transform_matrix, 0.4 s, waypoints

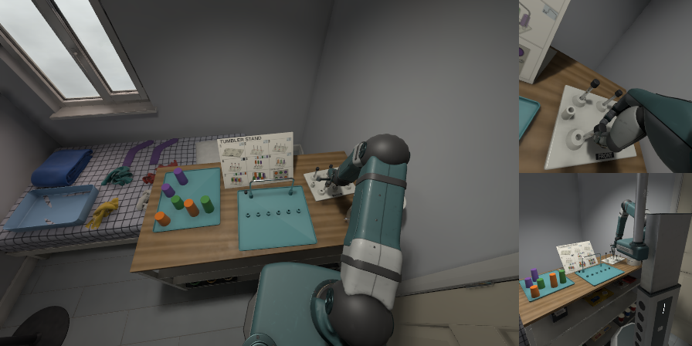R 655 -62 109, 0 0 -100, 99 -13 0, 5, tips 15 32 124, 16 59 125, 7 44 68. Base. Camera 13 188 959, 60 12 -79, 20 -98 0
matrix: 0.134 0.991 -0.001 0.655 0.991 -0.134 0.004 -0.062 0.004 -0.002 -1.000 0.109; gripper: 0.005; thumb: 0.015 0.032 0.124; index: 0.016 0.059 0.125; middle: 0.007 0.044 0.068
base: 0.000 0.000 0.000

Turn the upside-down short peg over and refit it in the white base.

matrix: 0.247 0.969 0.001 0.691 0.969 -0.247 0.003 -0.142 0.003 0.000 -1.000 0.121; gripper: 0.000; thumb: 0.015 0.041 0.121; index: 0.017 0.050 0.122; middle: 0.007 0.044 0.065
